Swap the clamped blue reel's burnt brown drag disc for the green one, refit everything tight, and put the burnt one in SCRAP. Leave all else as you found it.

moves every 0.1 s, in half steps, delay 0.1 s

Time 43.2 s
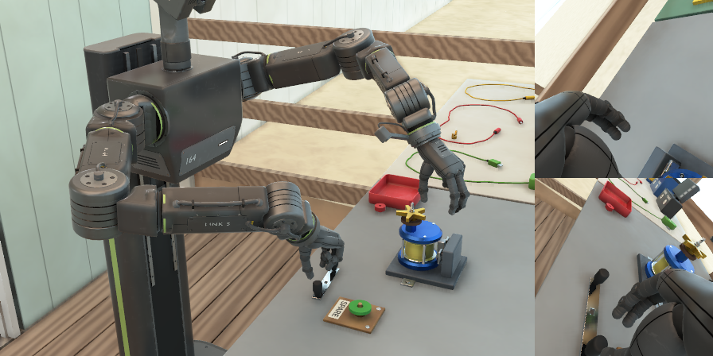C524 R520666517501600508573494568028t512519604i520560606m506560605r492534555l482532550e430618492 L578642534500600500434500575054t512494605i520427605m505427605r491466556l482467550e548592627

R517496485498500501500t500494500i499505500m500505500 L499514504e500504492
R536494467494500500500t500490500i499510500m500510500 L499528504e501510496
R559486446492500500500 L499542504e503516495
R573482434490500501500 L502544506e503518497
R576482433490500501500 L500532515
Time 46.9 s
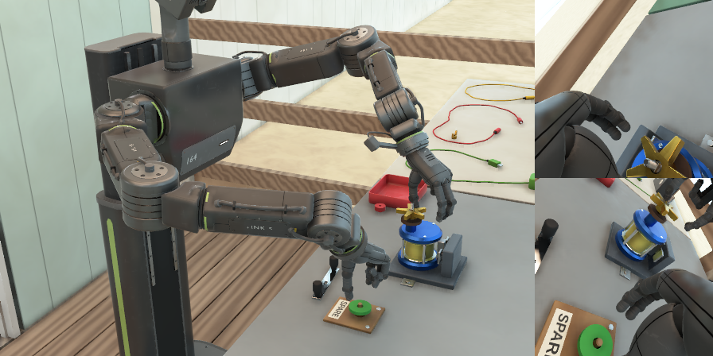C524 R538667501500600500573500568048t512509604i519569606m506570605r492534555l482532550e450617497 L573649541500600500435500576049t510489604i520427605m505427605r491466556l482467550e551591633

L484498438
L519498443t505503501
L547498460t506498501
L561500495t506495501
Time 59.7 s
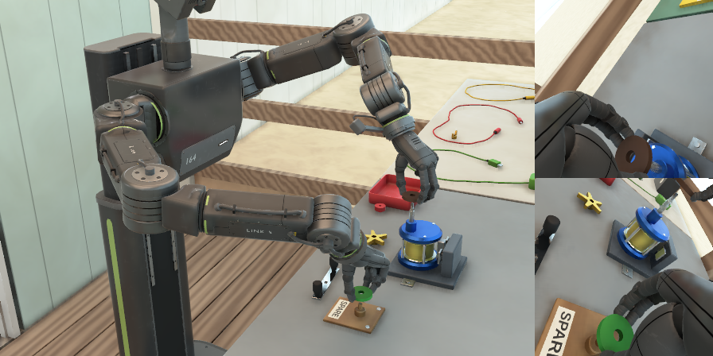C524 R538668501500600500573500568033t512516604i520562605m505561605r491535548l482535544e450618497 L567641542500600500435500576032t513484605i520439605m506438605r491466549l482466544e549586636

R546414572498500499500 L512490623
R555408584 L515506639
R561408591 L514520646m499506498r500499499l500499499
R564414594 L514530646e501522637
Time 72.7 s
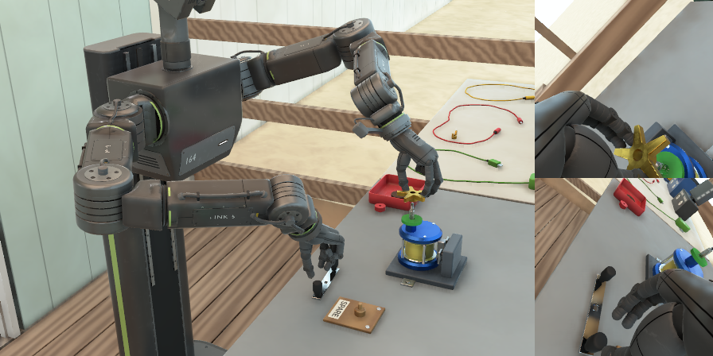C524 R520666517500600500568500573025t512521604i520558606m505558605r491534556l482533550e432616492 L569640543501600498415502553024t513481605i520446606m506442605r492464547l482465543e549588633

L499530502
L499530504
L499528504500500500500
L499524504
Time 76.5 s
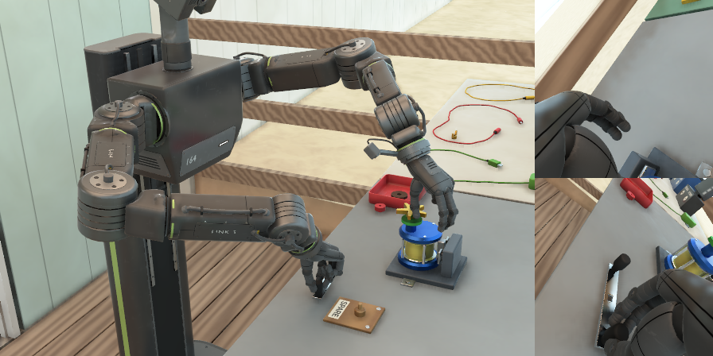C524 R520675517500600500568500574010t513527604i520549605m505550605r492534553l482533548e433619493 L571649531500600500435500576049t510489605i520427606m506428606r492466555l482467549e548597624

R499460504r500500498 L490500567t504504500
R501462504r500500498l500500498 L528500563t502506500
R501472502 L554500537t499507500
Rm500493497r500500498l500500498 L566500504t496507499e501514489
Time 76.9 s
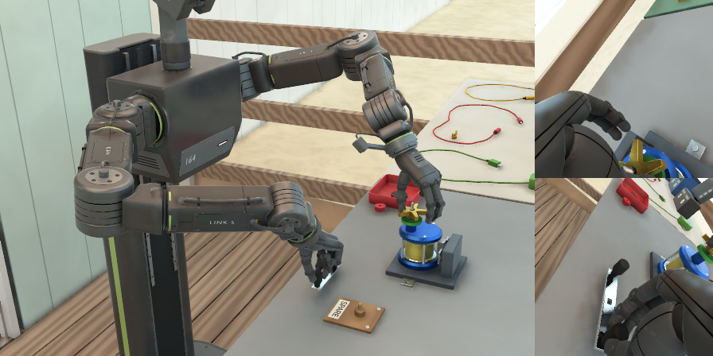C524 R520669517500600500568500573010t513527604i520549605m505550606r492533551l483533546e432617492 L569649539500600499435501576050t519491605i520427606m506428606r492466555l482467550e551595632

L554500470t493504499
R501496502 L530500444t493499499
Rr500501498l500501498 L493500440t495495500
L459500449t499495500
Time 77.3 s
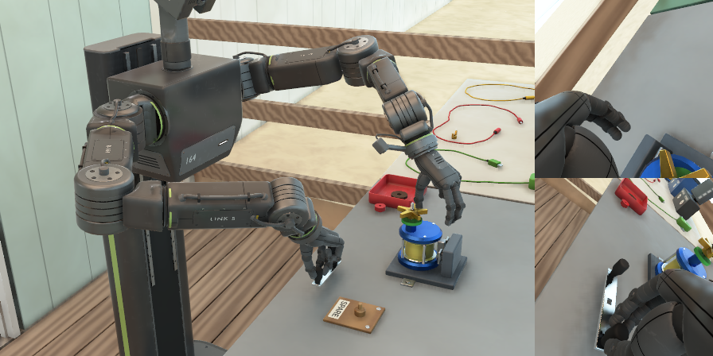C524 R520668518500600500568500573010t513527604i520549605m505550606r492533550l482533545e432616492 L577649535500600500435500576058t510498604i520427606m506428606r492466555l482467550e551597629

L438498478t502495501
L432498515
Rm500493496r500501499l500501499 L449498546t507502501e511476540
L480498568t506505500
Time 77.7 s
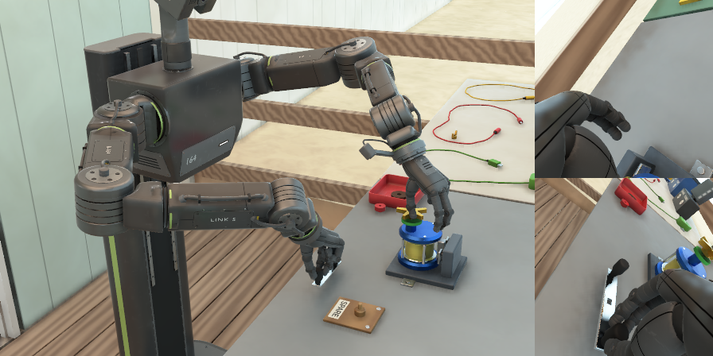C524 R520668517500600500568500573010t513527604i520549605m505550606r492534548l482534543e432616492 L569649531500600500435500576048t510488604i520427606m506428606r492466555l482467550e549596625

L519500565t503507500
L550500546t500507500
R501498502m499493497r499501499 L562500514t497506500
L560500477
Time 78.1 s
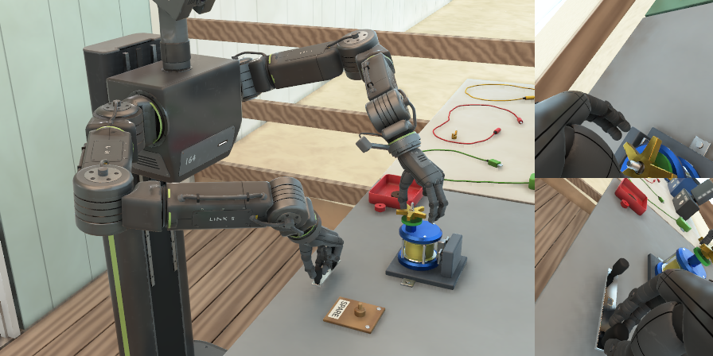C524 R520668518500600500568500573010t513527604i520549605m506550605r492535547l482535542e432616492 L572649540500600500434501575055t518495605i520427606m506428606r492466555l482467550e551594633

L534502451t495500500
L501500437t495496500
L466500447t498493500e476500444
L437498470t502492500
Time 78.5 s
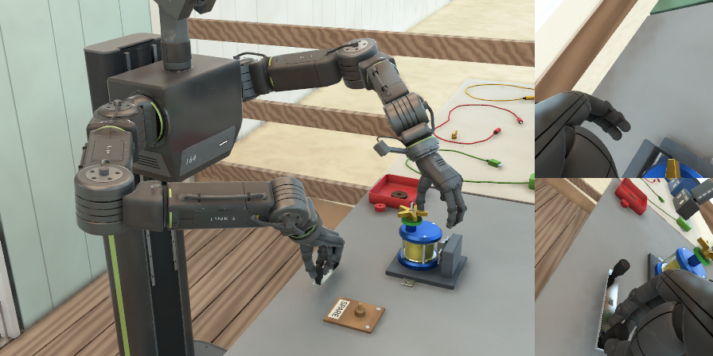C524 R520668517500600500568500574010t513527604i520549605m505550605r491536547l482535542e432616492 L577649533500600500435500576060t507500604i520427606m506428606r492466555l482467550e550598627

L431498505t506494501
L440498538t508500501
L472500562t507504501
Rt500511497 L511500568t505506500
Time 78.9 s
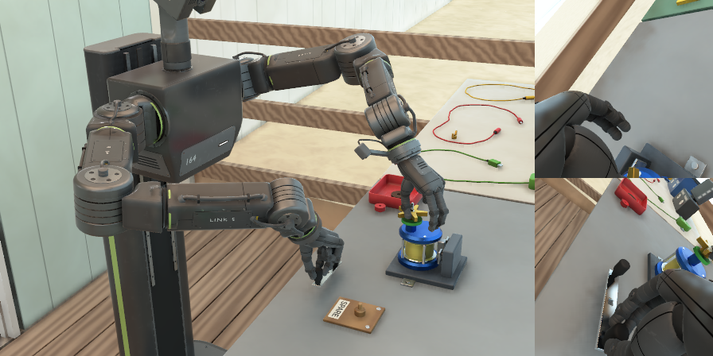C524 R520668517500600500568500573010t513527604i520549605m505550605r491536547l482535542e432616492 L568649533500600500435500576047t513488604i520427606m506428606r492466555l482467550e549595626

L542500553t501507500
L562500522t498507500
L560500485t495505500
L543500453t494501500
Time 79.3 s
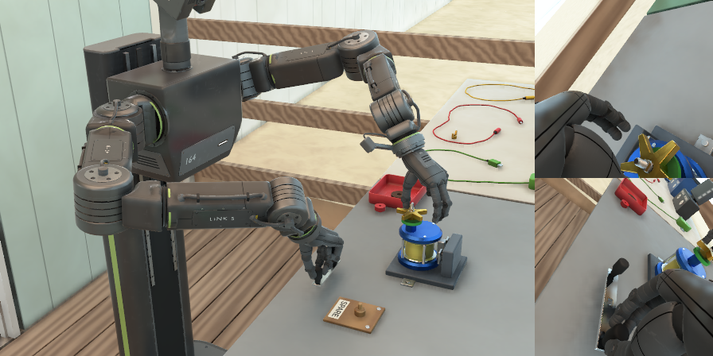C524 R520667517500600500568500573010t512527604i520549605m505550605r491536547l482535542e432616492 L574650540500600500434500575057t518497604i520427606m506428606r492466555l482467550e552595633

L510500439t494497500e474512430
L473500441t497494500e474504439
L446498463t502493501e482492466
L430498497t505494501e495484497
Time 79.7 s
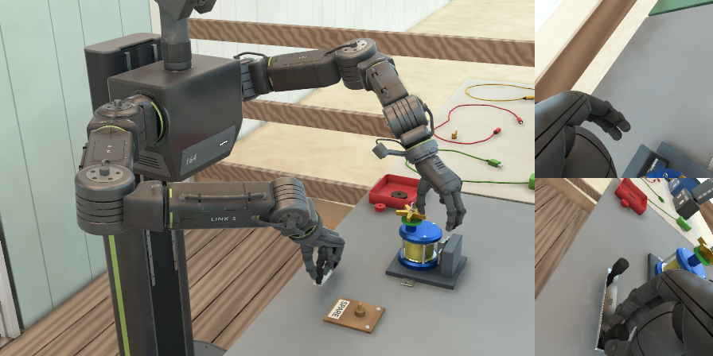C524 R520668517500600500568500574010t512527604i520549605m505550605r491536547l482535542e432616492 L576650532500600500435500576056t506496604i520427606m506428606r492466555l482467550e549597625

L438498532t508499501e508480529
L463498560t508503500e517480553
L492498567t505505500
L513500552t502506500
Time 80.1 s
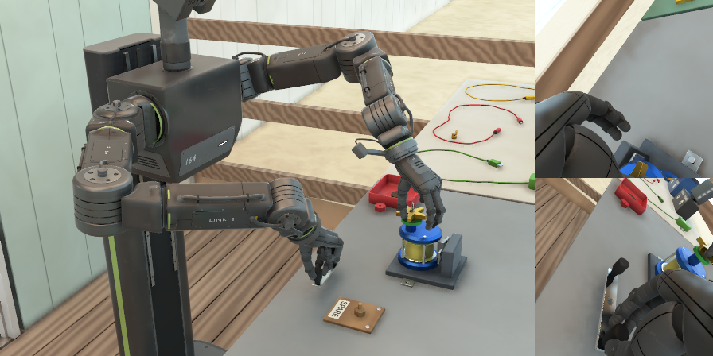C524 R519668517500600500568500573010t512527604i520549605m505550605r491536547l482535542e432616492 L567650535501600500435501576049t516489605i520427606m506428606r492466555l482467550e549594628

L524500535t498506500
L528500519t496506500
L528500511
L528500504t494502500
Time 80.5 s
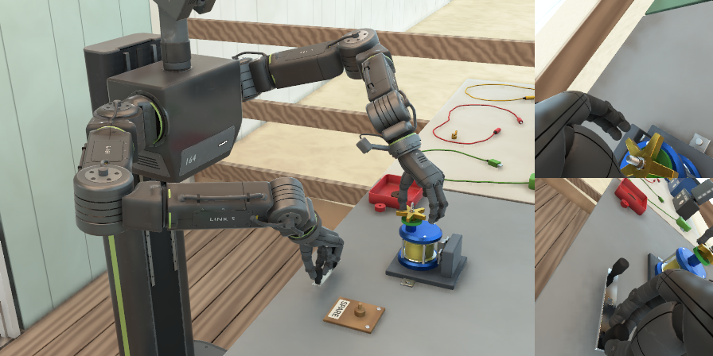C524 R520668517500600500568500573010t512527604i520549605m505550605r491536547l482535542e432616492 L571650541500600500434500576056t517496605i520427606m506428606r492466555l482467550e552594634

L529498498t494499500
L529498492t494497500
L523498492t494495500
L515500494t494492500
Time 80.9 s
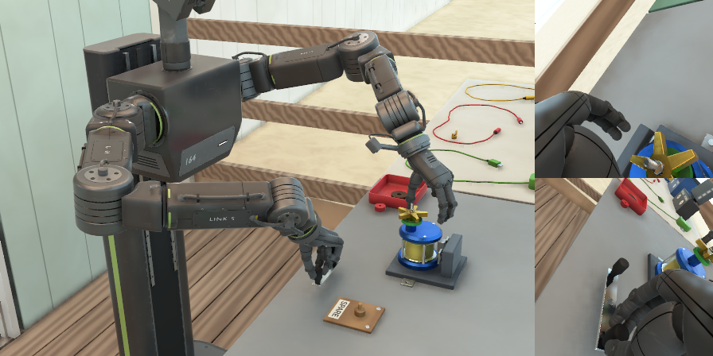C524 R520668517500600500568500573010t512527604i520549605m505550605r491536547l482535542e432616492 L575650540500600500434500575062t515502604i520427606m506428606r492466555l482467550e552595633

Lt493489500
Lt493487500
Lt493485499
Lt493483499
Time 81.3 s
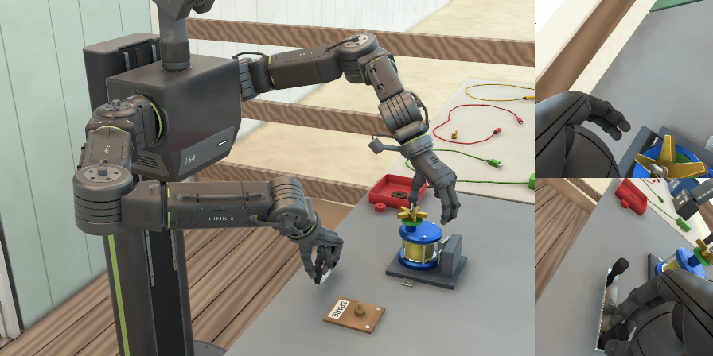C524 R519667517500600500568500573010t512527604i520549605m505550605r491536547l482535542e432616492 L576650539500600500434500575063t514503604i520427606m506428606r492466555l482467550e552596632

Lt493482499
Lt494482499
R502500501 Lt494481498
R502502501 Lt494480498
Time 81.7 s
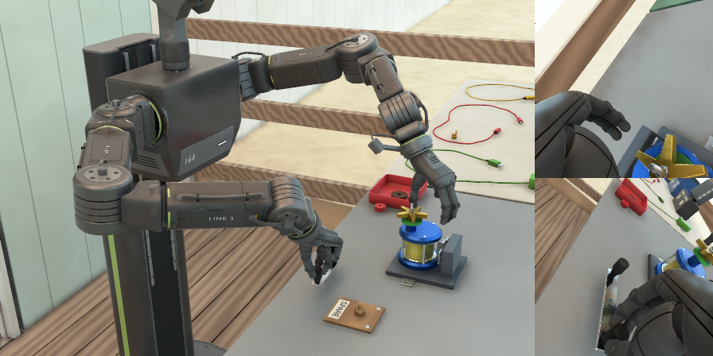C524 R519667517500600500568500573010t512527604i520549605m505550605r491536547l482535542e433616492 L576650540500600500434500575060t513500604i520427606m506428606r492466555l482467550e551596632

Lt494479498
Lt495479498
Lt495478498
Lt495478497
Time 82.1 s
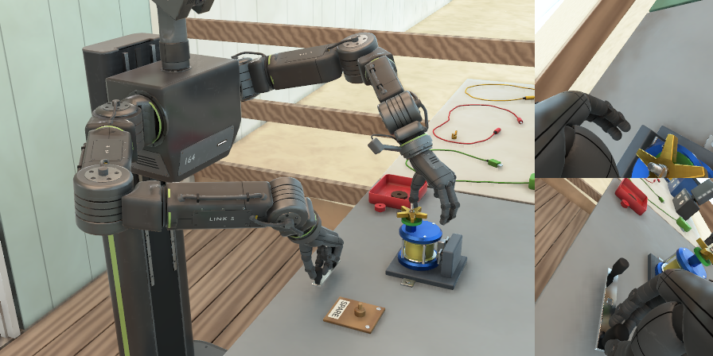C524 R520668518500600500568500573010t512527604i520549605m505550605r491536547l482535542e433616492 L576650540500600500434500575059t513499604i520427606m506428606r492466555l482467550e552596632

Lt495477497
Lt495476497
L504498501t495476497
L495498505
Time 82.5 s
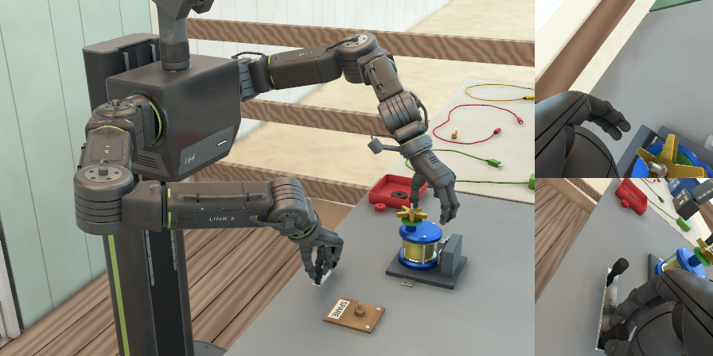C524 R520668518500600500568500573010t512527604i520549605m505550605r491536547l482535542e433617492 L576650540500600500434500575057t512497604i520427606m506428606r492466555l482467550e552596632

L489496512t496475497
L489496512
R501498502
Lt498482497
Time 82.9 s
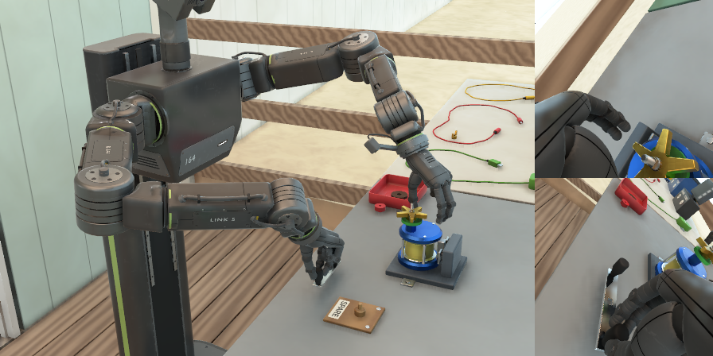C524 R520668517500600500568500573010t512527604i520549605m505550605r491536547l482535542e433617492 L574650541500600500434500575049t510490604i520427606m506428606r492466555l482467550e552596634

hold
Lt500486498
Lt500488499
Lt500489499
Lt501490499
R501496502 L502496499t501491499
R507476504 L502482499t501492499
R516448506502502499500 L501464502i500501500m499502500e496482499
